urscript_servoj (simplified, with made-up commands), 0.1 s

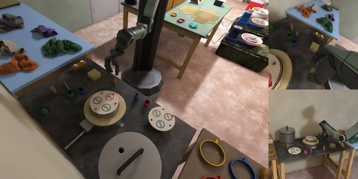R joints 26 34 75 -22 -106 106, 622 -335 170, 33 9 -94, -65 -69 -30, 42, tips 19 26 148, 31 86 150, 8 87 150, -13 49 79. Torso joints 668. Base. Camera 1291 -277 816, -63 9 -78, 5 100 8
servoj([0.4500, 0.5868, 1.3128, -0.3882, -1.8437, 1.8416])
rq_move(163)
set_thumb([0.019, 0.026, 0.148])
set_index([0.031, 0.086, 0.150])
set_middle([0.008, 0.087, 0.150])
set_ring([-0.013, 0.049, 0.079])
set_torso([0.668])
set_base([0.000, 0.000, 0.0000])

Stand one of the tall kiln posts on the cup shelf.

servoj([0.4260, 0.5813, 1.2877, -0.4722, -1.8412, 1.7357])
rq_move(164)
set_thumb([0.019, 0.025, 0.148])
set_middle([0.008, 0.086, 0.150])
set_ring([-0.014, 0.049, 0.079])
set_base([0.000, 0.000, -0.0004])
